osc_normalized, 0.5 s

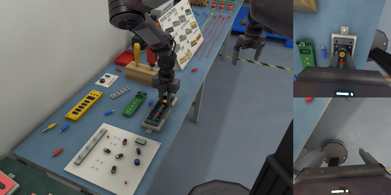R 403 -186 936, 0 0 -100, 0 -100 0, 110. L 392 212 814, 0 1 -100, -70 -71 -1, 24. Base. Camera -353 550 1493, 74 -25 -63, -33 -94 -1

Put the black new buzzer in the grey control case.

[0.000, 0.000, 0.000, 0.000, 0.000, 0.000, -1.00, -0.001, -0.002, -0.014, 0.000, 0.000, 0.000, 0.30, 0.000, 0.000, 0.000]
